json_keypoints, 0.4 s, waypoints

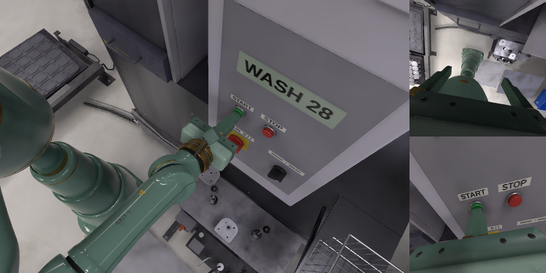R 372 -550 1398, 97 0 -26, 0 -100 0, 0. L 345 -43 1579, 0 0 -100, 0 -100 0, 110. Camera 109 -685 1929, 32 27 -91, 63 -78 -1
{"right": {"points": [256.0, -550.3, 1429.1, 371.8, -540.3, 1397.9, 371.8, -560.3, 1397.8]}, "left": {"points": [345.4, -42.9, 1699.0, 345.5, -108.0, 1579.1, 345.3, 22.0, 1579.0]}}

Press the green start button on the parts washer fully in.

{"right": {"points": [189.2, -550.1, 1448.1, 305.2, -512.9, 1416.7, 305.0, -588.1, 1417.0]}, "left": {"points": [346.3, -42.5, 1698.9, 346.3, -107.6, 1579.0, 346.1, 22.4, 1578.8]}}
